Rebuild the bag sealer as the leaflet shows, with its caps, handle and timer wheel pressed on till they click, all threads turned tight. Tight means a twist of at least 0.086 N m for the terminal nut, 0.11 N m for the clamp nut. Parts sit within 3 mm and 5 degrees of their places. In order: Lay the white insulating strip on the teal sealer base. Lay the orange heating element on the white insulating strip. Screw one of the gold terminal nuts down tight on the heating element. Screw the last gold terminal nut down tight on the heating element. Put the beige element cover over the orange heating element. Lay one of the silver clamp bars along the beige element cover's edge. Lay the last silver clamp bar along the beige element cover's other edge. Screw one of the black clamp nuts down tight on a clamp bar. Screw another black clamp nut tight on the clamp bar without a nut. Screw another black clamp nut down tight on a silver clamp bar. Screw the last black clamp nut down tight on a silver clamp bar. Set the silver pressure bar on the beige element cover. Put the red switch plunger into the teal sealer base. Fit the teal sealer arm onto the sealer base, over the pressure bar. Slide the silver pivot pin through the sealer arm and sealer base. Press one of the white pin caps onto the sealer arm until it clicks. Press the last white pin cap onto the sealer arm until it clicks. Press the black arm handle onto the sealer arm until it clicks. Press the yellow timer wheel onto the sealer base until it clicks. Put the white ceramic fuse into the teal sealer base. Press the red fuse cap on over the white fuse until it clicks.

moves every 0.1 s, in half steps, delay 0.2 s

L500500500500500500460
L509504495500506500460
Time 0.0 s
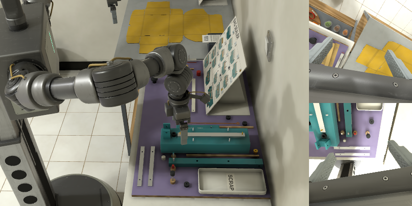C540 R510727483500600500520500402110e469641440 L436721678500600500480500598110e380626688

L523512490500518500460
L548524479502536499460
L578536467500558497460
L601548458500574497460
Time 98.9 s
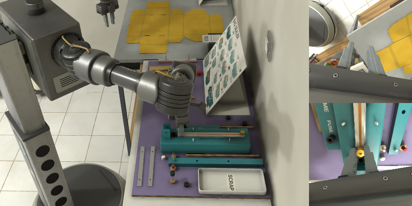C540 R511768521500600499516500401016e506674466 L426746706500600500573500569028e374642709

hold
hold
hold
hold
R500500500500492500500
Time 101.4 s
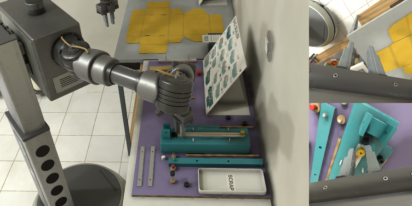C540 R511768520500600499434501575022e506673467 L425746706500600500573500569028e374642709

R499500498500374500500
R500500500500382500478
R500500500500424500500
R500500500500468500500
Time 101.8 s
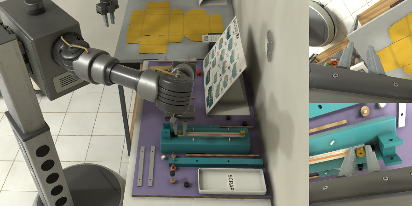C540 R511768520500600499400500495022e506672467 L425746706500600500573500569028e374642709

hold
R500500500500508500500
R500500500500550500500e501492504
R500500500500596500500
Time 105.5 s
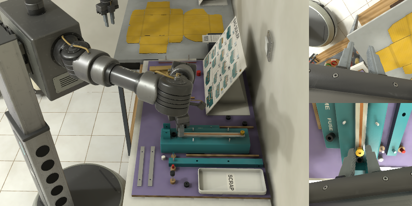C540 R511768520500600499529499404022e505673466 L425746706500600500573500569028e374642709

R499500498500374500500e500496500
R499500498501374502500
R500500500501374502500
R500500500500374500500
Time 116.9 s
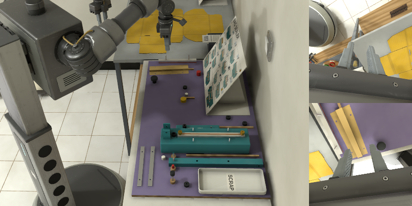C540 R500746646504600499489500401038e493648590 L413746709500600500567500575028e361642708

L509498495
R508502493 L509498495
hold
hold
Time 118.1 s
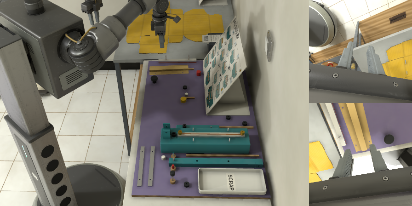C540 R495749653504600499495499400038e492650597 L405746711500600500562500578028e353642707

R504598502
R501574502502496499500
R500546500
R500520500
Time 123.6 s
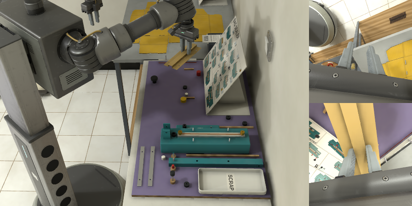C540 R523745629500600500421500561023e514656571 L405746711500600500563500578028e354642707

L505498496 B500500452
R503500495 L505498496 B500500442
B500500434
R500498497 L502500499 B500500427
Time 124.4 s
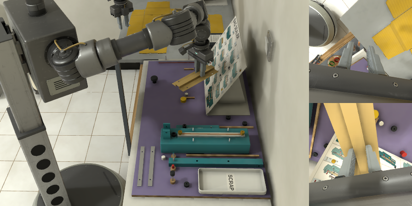C540 R536744581500600500443500582023e511656529 L449747695500600500583500556028e398642707

B500500426
B500500432
B500500440
B500500449
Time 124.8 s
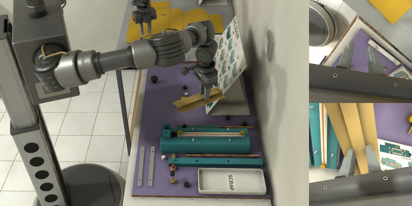C540 R537745543500600500463500593023e500656498 L477746675500600500593500536028e431642697

R500498503 L498500501 B500500461
L498500504 B500500471
B500500485
R500498506 L497500505
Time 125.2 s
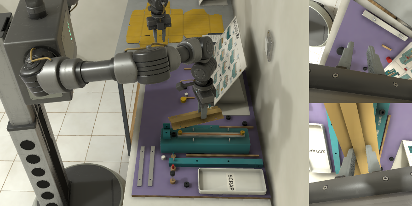C540 R532745519500600500477500597023e489656480 L493746657500600500598500521028e451642687

hold
hold
hold
hold
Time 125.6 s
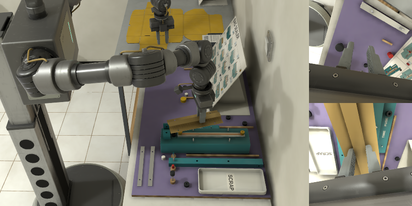C540 R531744515500600500480500598023e487656477 L495746655500600500598500518028e454642685

R515512505500506500500
R533526517500514500500
R560546530500524500500
R577560537499532498500
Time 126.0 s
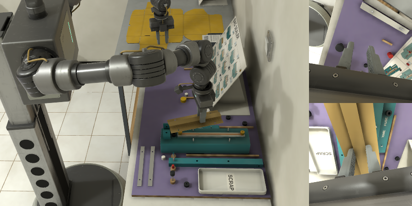C540 R532745516500600500481500598023e487657479 L495746655500600500598500518028e454642685

R570554532499530498500
R549538523499520498500
R525516510500510497500
hold
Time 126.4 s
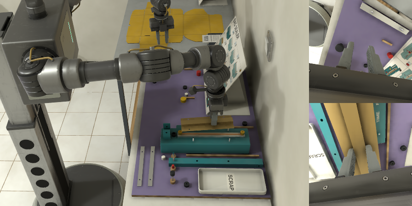C540 R545756522499600500500500600023e491669498 L496747655500600500598500518028e454642685

hold
hold
hold
R501512492
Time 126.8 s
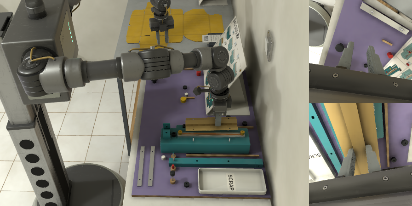C540 R548758523500600500505500600023e491673504 L495746655500600500598500518028e454642685

R499522480498500501500
R498530473500500503500
R498530476
R500524484
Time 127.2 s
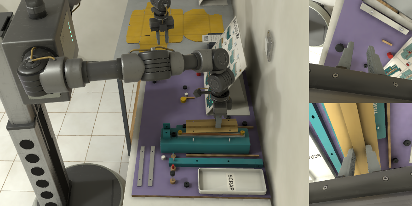C540 R548760522500600500505500600023e491674504 L495747655500600500598500518028e454642685

R500516494
R500512500
R498512501
R500514500
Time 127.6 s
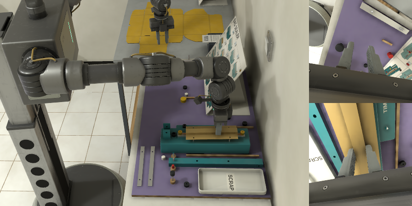C540 R548765518499600500505500600023e491677503 L495746655500600500598500518028e454642685

R500512500
R500508500
hold
hold
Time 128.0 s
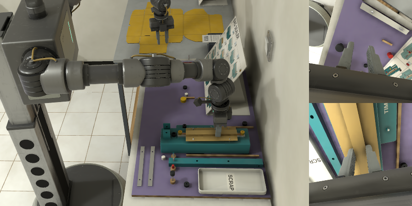C540 R548768518499600500505500600023e491679503 L495746655500600500598500518028e454642685

hold
R499504498
R499510498
R500514500
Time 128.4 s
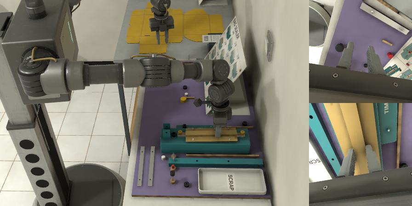C540 R548768519499600500505500600023e491680504 L495746655500600500598500518028e454642685

R502514499
R502510499499498498500
R500508500497498500511
hold
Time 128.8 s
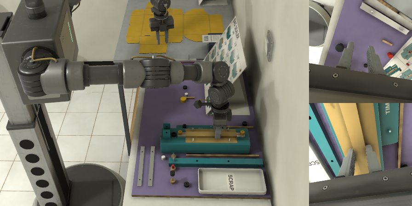C540 R548770518498600500505500600023e491681504 L495746655500600500598500518028e454642685

hold
hold
R500496500
R500484500
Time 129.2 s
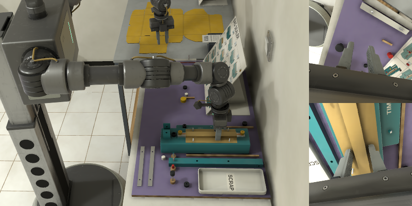C540 R548771518498600499504501600034e490682505 L496747655500600500598500518028e454642685

R495470497500504500495
R471464485500520500500e506450424
R442466473500538500500
R415474460502556499500
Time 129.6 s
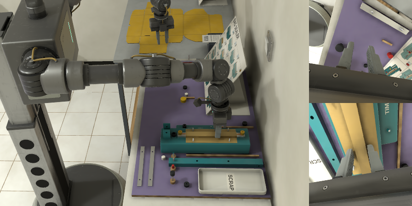C540 R547767518499600499507501600029e491680504 L495747655500600500598500518028e454642685

R396486450502568499500e474478348
R388500446502574499500e466484363
R385508449500578500500e462488382
R385516449501578502500e458506396
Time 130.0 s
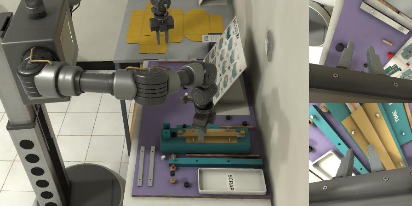C540 R529763510500600500546500589029e488672476 L495746655500600500598500518028e454642685

R385526449500576503500e457520405
R387530449500576503500e458526415
R387538449500576503500e456532424 Le500498500
R396536453501572502500e455530433
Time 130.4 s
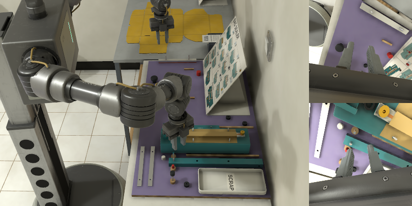C540 R506767500501600500585499552029e480672453 L495747655500600500598500518028e454642685

R405534458500566500500
R430524468498550501500
R456516480500530503500
R478508490500514503500
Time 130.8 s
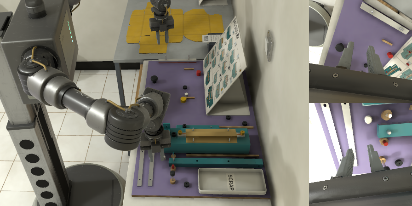C540 R486774490501600500600499506029e471678439 L495746655500600500598500518028e454641685

hold
R498500501500500500500
hold
R500500500
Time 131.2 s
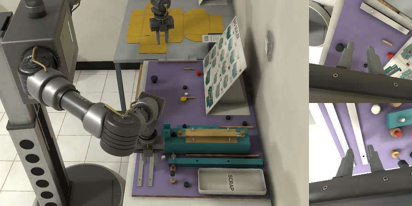C540 R482775488500600500600500496029e468680436 L495746655500600500598500518028e454641685

R500510500
R500524500
R500538500500502500500
R500546497
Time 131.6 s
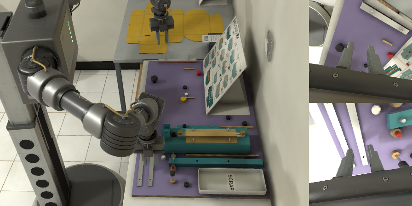C540 R482777489500600500600500496029e468681436 L495746655500600500598500518028e454641685

R499542498
R500530500
R498516501
hold
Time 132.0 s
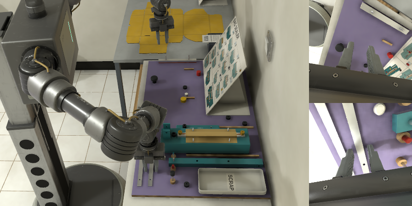C540 R482785488500600500600500495029e468686437 L495746655500600500598500518028e454641685

R500500500
R500500500500500500471
hold
R500500500
hold
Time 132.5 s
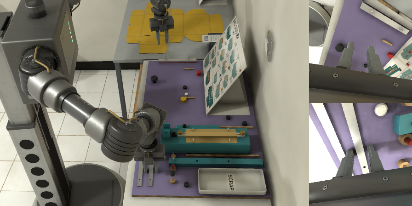C540 R482786488500600500600500495029e468688437 L495746655500600500598500518028e454641685

hold
hold
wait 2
R500484500
R500464500
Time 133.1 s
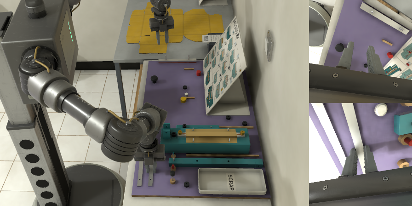C540 R482786488500600500600500495015e468688437 L495746655500600500598500518028e454641685

R500438500e500458494
R500420500500498500500e499446493
R507410502500490500500e500434494
R517414504500478500500e504422505
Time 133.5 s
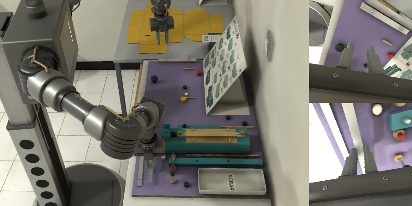C540 R482778488500600500600500495015e468684436 L495747655500600500598500518028e454641685

R532436509498454501500e513438518
R549460513498434501500e517460522
R558480516498424501500e522478529
R561490516500422500500e522484529
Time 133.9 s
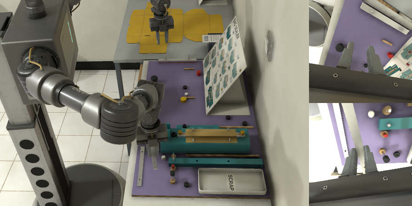C540 R486762490500600500598500519015e469670437 L495746655500600500598500518028e454641685

R558496516500420500500e523490533
R558496516502422499500e522492534
R565494517502422499500
R572494519502424499500
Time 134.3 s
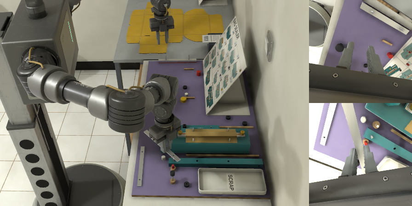C540 R499760493499600500573501568015e473666443 L495747655500600500598500518028e454641685

R585496522500424500500
R598494524499430498500
R613496529499444498500
R620498531500464497500
